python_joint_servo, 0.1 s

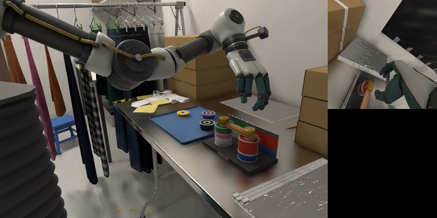R joints 46 36 54 -11 -115 103, 418 -623 185, 0 0 -100, -72 -70 0, 44, tips 15 17 124, 24 76 125, 7 76 126, -10 40 66, -22 39 59. Torso joints 343. Base. Camera -191 -707 384, 81 47 -34, 48 -87 -6
arm.servo_j([0.796, 0.625, 0.949, -0.192, -2.007, 1.804])
arm.gripper.move(0.044)
arm.move_thumb(0.015, 0.017, 0.124)
arm.move_index(0.024, 0.076, 0.125)
arm.move_middle(0.007, 0.076, 0.126)
arm.move_ring(-0.010, 0.040, 0.066)
arm.move_little(-0.022, 0.039, 0.059)
torso.move(0.343)
base.move(0.000, 0.000, 0.000)

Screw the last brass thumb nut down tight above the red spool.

finish()
